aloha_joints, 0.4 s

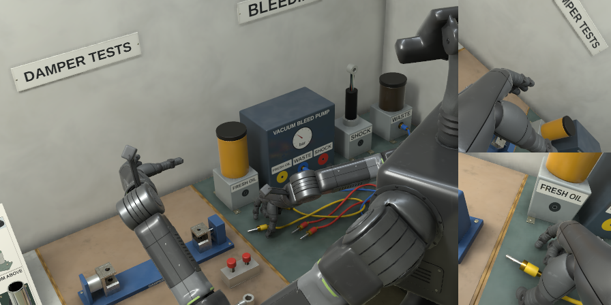R joints 35 31 -61 87 7 -59 97, 536 -155 15, 20 30 -93, 86 -50 2, 46, tips 16 4 123, 15 88 123, 7 43 74, -10 40 66, -22 39 59. L joints 38 25 -9 95 68 -61 66, 589 141 387, 14 -97 -17, -96 -18 21, 96, tips 15 12 123, 21 -106 124, 4 -106 125, -13 -107 122, -28 -104 102. Torso joints 397. Base. Camera -274 889 1124, 55 -63 -54, -79 -61 -8
[0.669, 0.435, -0.154, 1.650, 1.181, -1.065, 1.144, 1.00, 0.015, 0.012, 0.123, 0.021, -0.106, 0.124, 0.004, -0.106, 0.125, -0.013, -0.107, 0.122, -0.028, -0.104, 0.102, 0.603, 0.543, -1.057, 1.514, 0.114, -1.030, 1.689, 0.48, 0.016, 0.004, 0.123, 0.015, 0.088, 0.123, 0.007, 0.043, 0.074, -0.010, 0.040, 0.066, -0.022, 0.039, 0.059, 0.397, 0.000, 0.000, 0.000]

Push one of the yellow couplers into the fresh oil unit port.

[0.669, 0.435, -0.154, 1.650, 1.181, -1.065, 1.144, 1.00, 0.015, 0.012, 0.123, 0.021, -0.106, 0.124, 0.004, -0.106, 0.125, -0.013, -0.107, 0.122, -0.028, -0.104, 0.102, 0.596, 0.523, -1.042, 1.520, 0.118, -1.100, 1.720, 0.19, 0.017, 0.025, 0.107, 0.018, 0.069, 0.108, 0.007, 0.043, 0.074, -0.010, 0.040, 0.066, -0.022, 0.039, 0.059, 0.397, 0.000, 0.000, 0.000]
